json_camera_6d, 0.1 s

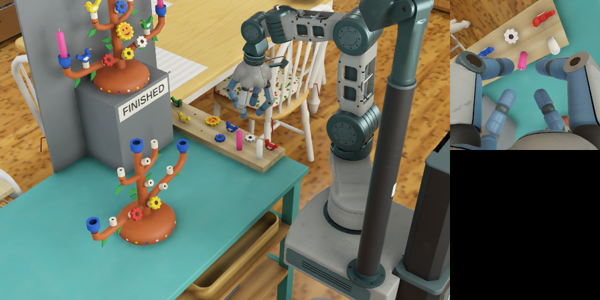R 69 -124 1860, -7 76 64, -40 57 -72, 46, tips 0 -33 157, 32 0 158, 0 32 158, -32 0 157. Base. Camera 2072, -1 -79 -62
{"arm": {"position": [0.069, -0.124, 1.860], "rotation": [0.912, 0.309, -0.269, -0.404, 0.566, -0.718], "gripper": 0.046, "thumb": [0.000, -0.033, 0.157], "index": [0.032, 0.000, 0.158], "middle": [0.000, 0.032, 0.158], "ring": [-0.032, 0.000, 0.157]}, "base": [0.000, 0.000, 0.000]}

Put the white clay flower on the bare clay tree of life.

{"arm": {"position": [0.075, -0.113, 1.903], "rotation": [0.967, 0.187, -0.171, -0.251, 0.612, -0.750], "gripper": 0.046, "thumb": [0.000, -0.033, 0.157], "index": [0.033, 0.000, 0.158], "middle": [0.000, 0.032, 0.157], "ring": [-0.033, 0.000, 0.157]}, "base": [0.000, 0.000, 0.000]}
